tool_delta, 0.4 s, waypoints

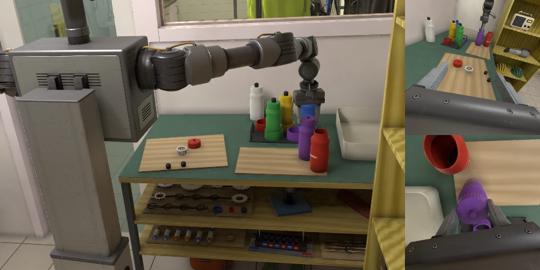R 370 657 1524, 2 100 0, -100 2 -2, 57. L -384 629 1642, 98 17 -5, -6 0 -100, 96. Base. Camera 830, -3 41 91, 100 7 0

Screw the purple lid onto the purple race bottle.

R500498510499500607490 L499499502500500500500 B500500499
